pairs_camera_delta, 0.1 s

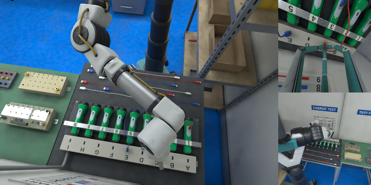R 78 263 662, 12 50 86, 94 21 -26, 0, tips 0 -6 198, 5 7 199, -4 3 198. Base. Camera 1594, 0 -42 -91

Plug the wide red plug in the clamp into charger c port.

position x=+0 y=+2 z=+10 rotation rx=+0.6 ry=-0.2 rz=+0.1 grip=-1 thumb thumb_x=+0 thumb_y=+8 thumb_z=-3 index index_x=-10 index_y=-10 index_z=-5 middle middle_x=+10 middle_y=-6 middle_z=-3 | base forward=+0 left=+0 turn_left=+0.0
